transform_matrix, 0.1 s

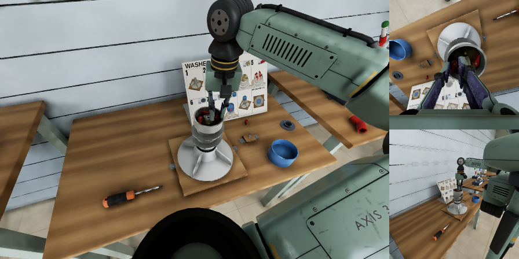R 610 -55 264, 0 0 -100, -1 100 0, 18. Base. Head 2 49. Camera 234 2 607, 66 2 -75, 3 -100 0
matrix: -1.000 -0.011 0.004 0.610 -0.011 1.000 -0.002 -0.055 -0.004 -0.002 -1.000 0.264; gripper: 0.018
base: 0.000 0.000 0.000
head: 0.032 0.850

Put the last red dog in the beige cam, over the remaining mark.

matrix: -1.000 -0.010 0.004 0.610 -0.010 1.000 -0.002 -0.055 -0.004 -0.002 -1.000 0.266; gripper: 0.025
